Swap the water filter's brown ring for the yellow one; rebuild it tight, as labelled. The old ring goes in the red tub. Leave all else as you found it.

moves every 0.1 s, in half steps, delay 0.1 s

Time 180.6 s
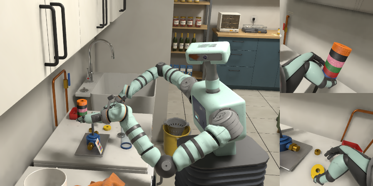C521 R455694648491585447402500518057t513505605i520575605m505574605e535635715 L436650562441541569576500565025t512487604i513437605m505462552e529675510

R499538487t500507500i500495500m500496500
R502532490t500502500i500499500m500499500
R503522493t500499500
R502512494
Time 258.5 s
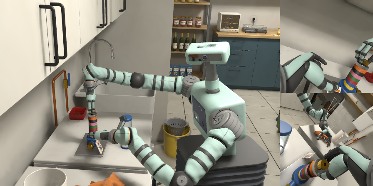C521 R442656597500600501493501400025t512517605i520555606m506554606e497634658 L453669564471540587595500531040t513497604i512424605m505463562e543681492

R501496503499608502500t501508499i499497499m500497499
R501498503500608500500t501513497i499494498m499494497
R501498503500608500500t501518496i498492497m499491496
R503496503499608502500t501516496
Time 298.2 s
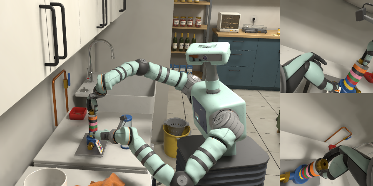C521 R442657599501600500442501581023t508521604i520557605m506555605e502610639 L453669564471540587595500531040t513497604i512424605m505463562e542681492

R500498500501474503500t499499500i501502500m500499499
R501498503499436502500t499498500i501503500m500500499
R503496503500420500500t499498499i500504500
R504496502500416500500t499497499i500504500m500503500
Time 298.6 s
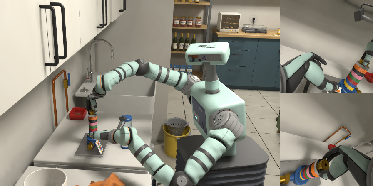C521 R441657598501600500426500567028t507518604i521560605m506557604e501611648 L453669563471540587595500531040t513497604i512424605m505463562e543681492

R502496501500416500500t500497500i500502500
R500496500500424500500
R501496503499454502500t501499500m500502500
R501496503497484501500t504500500m500503500
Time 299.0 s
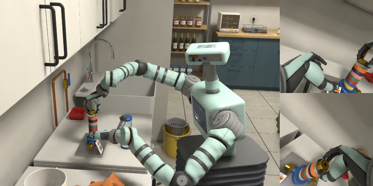C521 R441657598500600501401500515033t507515604i521563605m506560604e500617662 L453669564471541587595500531040t513497604i512424605m505463562e543681492

Rt504500501m500503501
Rt504500501i499500500
Rt503503501i499498501m500498501
R504498502501502498500t502506500i499496500m500495500
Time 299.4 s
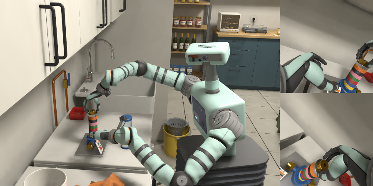C521 R441657598500600500401500512035t511515604i520563605m506563605e500617662 L453669564471540587595500531040t513497604i512424605m505463562e543681492

R504496502501504498500i500495500m500495500
R502496501500506500500t501501500i500494500m500495500
R502496501499506502500i500495500m500501500
R502496501500506500500i500495500
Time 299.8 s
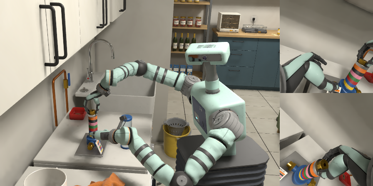C521 R441657598500600500401500515026t512518605i520557606m506557605e500617661 L453669564471540587595500531040t513497604i512424605m505463562e543681492

R502498501500506500500t500502500i500499500m500499500
R503498499500504500500t501510498i500496499m500494499
R504496500500508500500t501514497i499495498m500492498
R504498502500530500500
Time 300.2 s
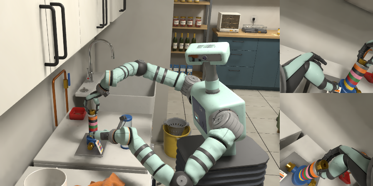C521 R441657598500600500402500519025t512518605i520555606m506556605e500616660 L453669564471540587595500531040t513497604i512424605m505463562e543681492

R504498502500550500500t502514497i499494498m499494498
R504496502500560500500t503516496i499492498m499492497
R504496502500562500500t505519494i498491497m499491496
R504496502502560501500t507521494i498490497m500491497
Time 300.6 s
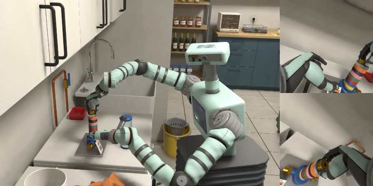C521 R442657598501600499416501554021t509521604i521554605m505555605e501612649 L453669564471541587595500531040t513497604i512424605m505463562e543682492

R502496501502556501500t509523492i498489496m500491496
R502496501500536500500t510523492i498488496m499490496
R502496501500514500500t512523492
Rt514523492
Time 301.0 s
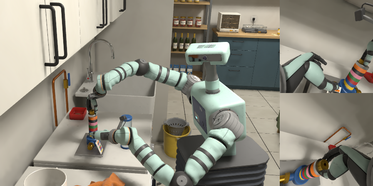C521 R442657598500600500438500578019t505523603i521554605m505555605e502610640 L453669564471540587595500531040t513497604i512424605m505463562e542681492

hold
Rt512518495i498491497m500492497
R502496501500504500500t504506499i499497499m500497499
R502496501500502500500t500499500i500501500m500501500
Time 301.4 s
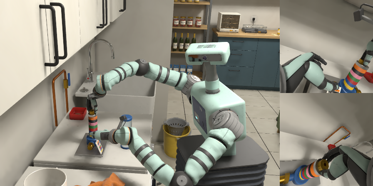C521 R442657598500600500439500579019t505522603i521554605m505555605e502610640 L453669564471540587595500531040t513497604i512424605m505463562e543681492

R502496501500484500500t500499500m500501500
R502496501500466500500t501498500i500502500m500502500
R504496502498458499500t501498500i500502500m500502500
R504496502498456499500t502495500i500506500m500506500
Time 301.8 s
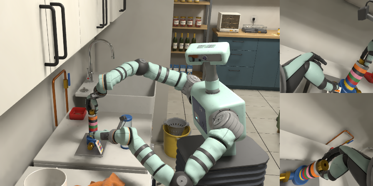C521 R441657598500600500426500567024t504520603i521556605m505557605e501610644 L453669563471540587595500531040t513497604i512424605m505463562e543681492

R502496501500456500500t505495500i499506500
R502498501499456502500t506497501i499505500
R502498501500456500500t505499501m500502500
R502496501500456500500t504504501i500498501m500498501
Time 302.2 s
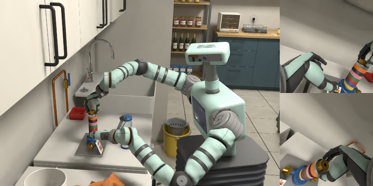C521 R441657598500600501406500535034t510515604i520562605m505562605e500614656 L453669564471540587595500531040t513497604i512424605m505463562e543681492

R502496501498456499500t502506500i500496500m500496500
R504498502500460500500i500495500m500495500
R503498503500478500500t501502500i500494500m500495500
R501496503t500499500m500495500
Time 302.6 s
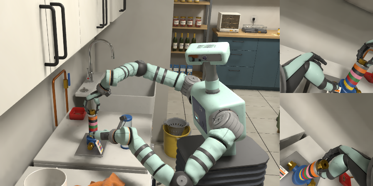C521 R442657598500600501400500509026t513519604i520558605m505558605e500617662 L453669564471540587595500531040t513497604i512424605m505463562e543681492

R502498501500504500500i500495500m500495500
R502498501500506500500i500499500m500495500
R502498501500506500500t500510498i499496498m500497498
R504496502500510500500t502521494i498492497m500493496
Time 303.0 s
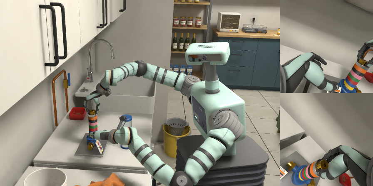C521 R441657598500600500401500512024t513518604i520554605m505554606e500617662 L453669564471540587595500531040t513497604i512424605m505463562e543681492

R504496502500530500500t503528491i498488496m500490495
R504496502500550500500t502526491m500489495
R504496502500558500500t504525492m499488495
R503496503499562502500
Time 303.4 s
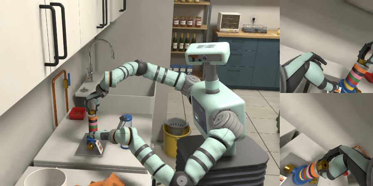C521 R441657598501600500409501542020t508521604i521552605m506556605e500614654 L453669563471540587595500531040t513497604i512424605m505463562e543681492

R504496506499562502500t510524492m499486494
R507496505500558500500
R505496504500536500500t514524492
R502496501500514500500
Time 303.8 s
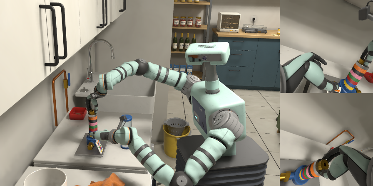C521 R442657598500600500431500572019t506522603i521553605m506554604e501611645 L453669564471540587595500531040t513497604i512424605m505463562e543682492

Rt515524492i497488496
R503496499
Rt512519495i498491497m499491497
R503494499t504506499i499497499m500497499
Rt500499500i500501500m500501500
R503494499t500499500i500501500
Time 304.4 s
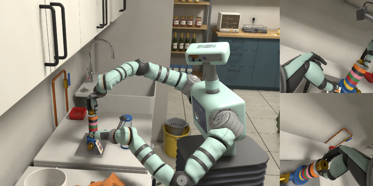C521 R442657598500600500433500574020t505521604i521554605m506555605e501610643 L453669564471541587595500531040t513497604i512424605m505463562e543681492

R503492499t501498500i500502500m500502500
R504484500t501498500i500502500
R506478502500498500500t502495500i500507500m500505500
R510468502500494500500t504491501i499511500m500512500
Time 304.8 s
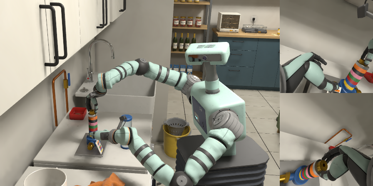C521 R442655598500600500433500574026t506519604i521557605m506558605e502610642 L453669564471540587595500531040t513497604i512424605m505463562e543681492

R519462501500486500500t505487501i499515500m500516500
R541468500500464500500t505484501i499517500m500518500
R565480501500442500500t503486500i500515500m499514500
R582490502500428500500i500510500
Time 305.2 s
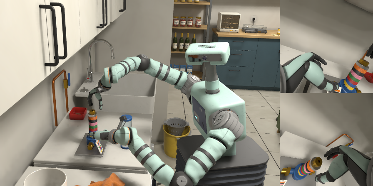C521 R448648598500600500419500559059t511504605i520575606m506576605e503606648 L453669563471540587595500531040t513497604i512424605m505463562e543681492

R591500501500422500500
R595508501501416498500t501498500m500501500
R598512500499414497500
R594514498499418497500
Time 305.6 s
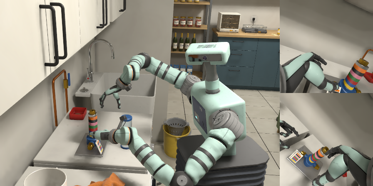C521 R467649598499600500400499502072t512497605i520582606m505581605e505608669 L453669564471540587595500531040t513497604i512424605m505463562e543681492

R583512498501426498500
R563508500501444498500
R541506500499462497500
R522502499499480497500
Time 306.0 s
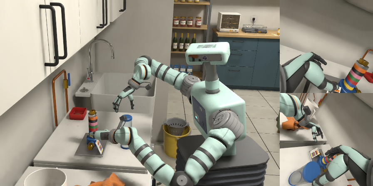C521 R484652597500600500412500453072t513497605i520582606m505581605e508616683 L453669564471541587595500531040t513497604i512424605m505463562e543681492

hold
hold
hold
hold
R504504502t500502500i500498500m500497500
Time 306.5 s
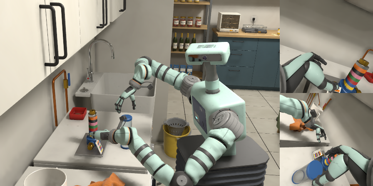C521 R484653597500600500413500451072t513497605i520582606m505581605e508617683 L453669564471541587595500531040t513497604i512424605m505463562e542681492

R504514502i499500500m500499500
R502524501t500507501i499497500m500496500
R502532501t500502500i500497500m500498500
R502536501t500505500i500498500m500497500
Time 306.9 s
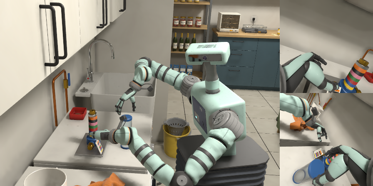C521 R485656597500600500413500451068t513500605i520581606m505580605e508619684 L453669564471541587595500531040t513497604i512424605m505463562e542681492

R503534499t500498499m501500500
R503522499t500503500i500499500m500498500
R502512501t500498500m500501500
hold
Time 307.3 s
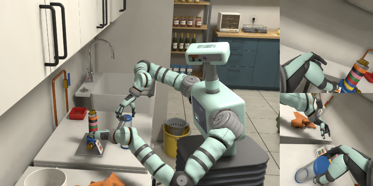C521 R485663597501600500413500451063t513502605i520578606m506577605e507623684 L453669564471541587595500531040t513497604i512424605m505463562e542681492

hold
Rt500501500i500499500m500497500
Rt500503500i500497500m500495500
Ri500497500m500495500
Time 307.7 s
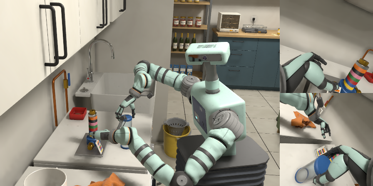C521 R485664597500600500413500451061t513502605i520577606m505575605e507623684 L453669564471541587595500531040t513497604i512424605m505463562e542681492

Rt500503500i500497500m500495500
Rt500503500i500496500m500495500
Rt500503500m500495500
Rt500498500i500496500m500500499
Ri500496500m500501500
Ri500496500
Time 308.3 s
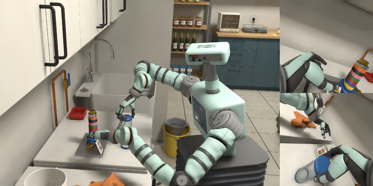C521 R484664597500600500413500451056t513503605i520571606m505571605e507623684 L453669564471541587595500531040t513497604i512424605m505463562e542681492

Ri500501500
Rt500507500i500498499m500496499
Rt501514500i500495500m500493499
Rt501518499i499492499m500491498
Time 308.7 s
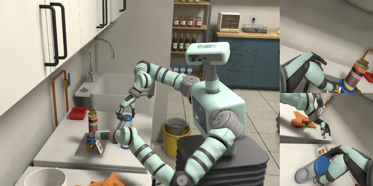C521 R484664597500600500413500451053t513504605i520570605m505570605e507623684 L453669564471541587595500531040t513497604i512424605m505463562e542681492

Ri499492499m500492499
Rt501518499i499490499m500490499
hold
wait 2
R503488499
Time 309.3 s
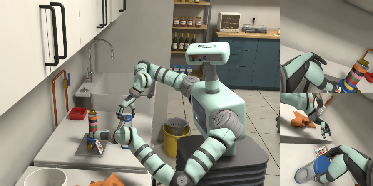C521 R485664597500600500413500451051t513505605i520569605m505569605e507623684 L453669564471541587595500531040t513497604i512424605m505463562e542681492

R502476501
R502458501
R501438503499500502500
R495422507498498506500
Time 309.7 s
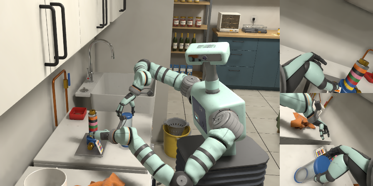C521 R484658597500600500413500451051t513505605i520569605m505569605e508619684 L453669564471541587595500531040t513497604i512424605m505463562e542681492

R487412510497496507500
R480404516496494509500
R475402518494492510500
R474402520493490512500
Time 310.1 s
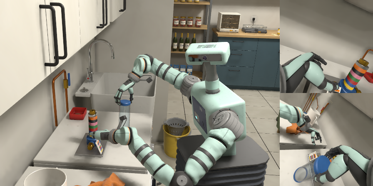C521 R481641599496600497415495448051t513505605i520569605m505569605e511613686 L453669564471540587595500531040t513497604i512424605m505463562e543681492

R474402521493490512500t500518498
R472406521493492512500
R471414518493492512500
R461432514494490510500
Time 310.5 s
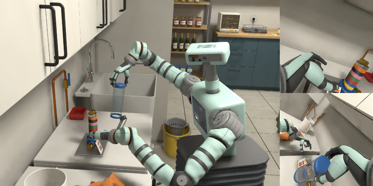C521 R474618604486599490420483442051t513505605i520569605m505569605e514609688 L453669564471541587595500531040t513497604i512424605m505463562e543681492

R450450510494486508500
R437472506495484507500
R429490503496482505500
R433498500496482505500
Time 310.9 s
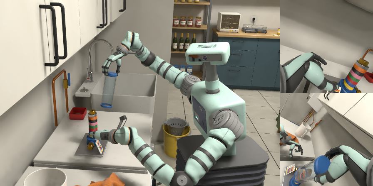C521 R461609606483597485428477434051t513505604i520569605m505569605e510612684 L453669564471541587595500531040t513497604i512424605m505463562e542681492

R444500500497484503500
R461500501498488504500
R478500500
R492498499499498502500
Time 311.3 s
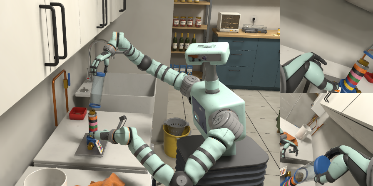C521 R449610606483597481436475427051t513505604i520569605m505569605e507615680 L453669564471541587595500531040t513497604i512424605m505463562e543681492

hold
hold
R504496502
hold
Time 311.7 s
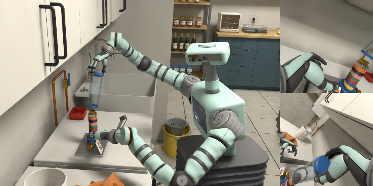C521 R448610606483597481437474427051t513505604i520569605m505569605e507615679 L453669564471541587595500531040t513497604i512424605m505463562e543681492

hold
hold
hold
R503494499
R503494497
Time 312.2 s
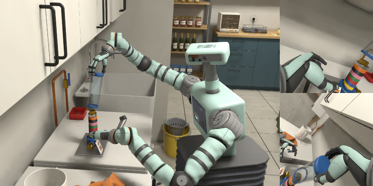C521 R448610606483597481437474427051t513505604i520569605m505569605e507615679 L453669564471541587595500531040t513497604i512424605m505463562e543681492

hold
R504496500
hold
hold
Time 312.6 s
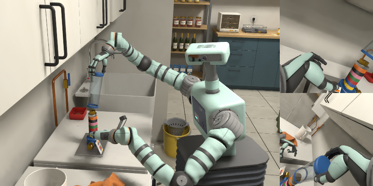C521 R448610606483597481437474427051t513505604i520569605m505569605e507615679 L453669564471541587595500531040t513497604i512424605m505463562e543681492

R504498502499500502500
R504502502
R504512502499500502500
R503520499
R500528496502500501500
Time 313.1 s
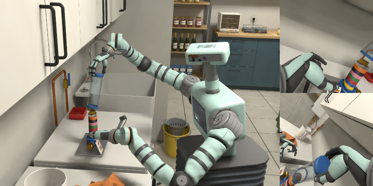C521 R448611606482596480437473427051t513505604i520569605m505569605e507616680 L453669564471541587595500531040t513497604i512424605m505463562e543681492

R499532493504500500500
R494530489506500496500
R491524485508500492500
R494516489507500494500
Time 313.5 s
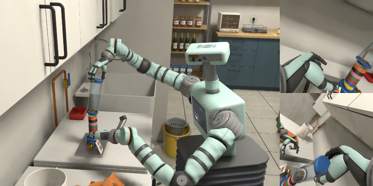C521 R447619605483597483437476426051t513505604i520569605m505569605e506619680 L453669564471541587595500531040t513497604i512424605m505463562e543681492

R497510492506500496500
R500502496
hold
hold
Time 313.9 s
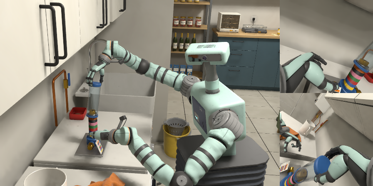C521 R446622603487598487436482426051t513505604i520569605m505569605e504619677 L453669564471541587595500531040t513497604i512424605m505463562e543681492

R500504496503500499500
R495514491506498496500
R489530485509490493500
R486542481513478490500
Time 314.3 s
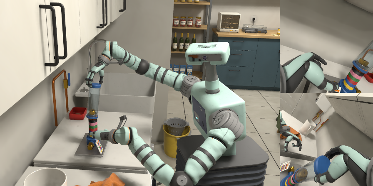C521 R445624602489599489436484425051t513505604i520569605m505569605e504619675 L453669564471541587595500531040t513497604i512424605m505463562e543681492

R488546482512460492500
R491546485510444496500
R497546492508434497500
R500544494505430498500
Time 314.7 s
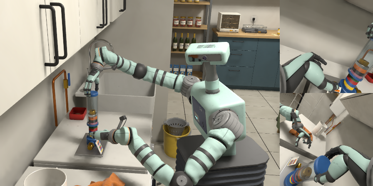C521 R442634598497600496460495409051t513505604i520569605m505569605e500624666 L453669564471541587595500531040t513497604i512424605m505463562e543681492

R502542494504432502500
R504538495504440502500
R505530498502460501500
R506524500502480501500
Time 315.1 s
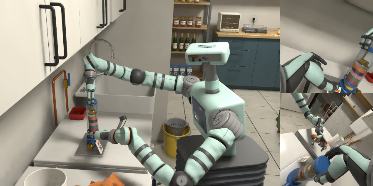C521 R441644597499600498509498400051t513505604i520569605m505569605e497628653 L453669564471541587595500531040t513497604i512424605m505463562e543682492

R506514502502492501500
R504506502
R504502502
hold
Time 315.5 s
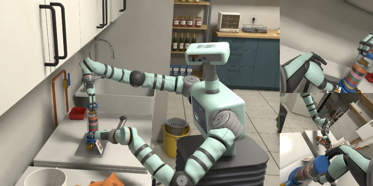C521 R442649597499600498519499402051t514504604i520568605m506568605e497629650 L453669564471541587595500531040t513497604i512424605m505463562e543681492

hold
R500498500500546500500
R499498502500592500500
R501498503499606502500t498520499m500493498
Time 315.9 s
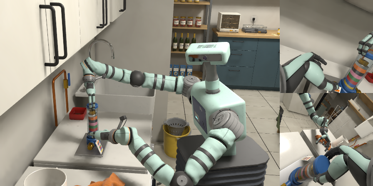C521 R442649597499600499505499400051t514504604i520568605m506567605e497631655 L453669564471540587595500531040t513497604i512424605m505463562e542681492

R501498503499608502500
R500498500497608501500
R500498500497606501500
R501498503498606499500
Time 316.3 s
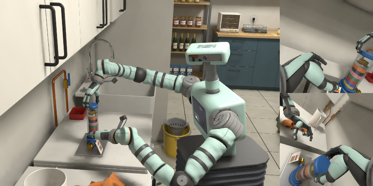C521 R441649597498600501431499428051t512504604i520568605m506568605e500628670 L453669564471540587595500531040t513497604i512424605m505463562e543681492

R501498503498606499500t502520499
R501500503499606502500
R503500503499608502500
R504500502500608500500
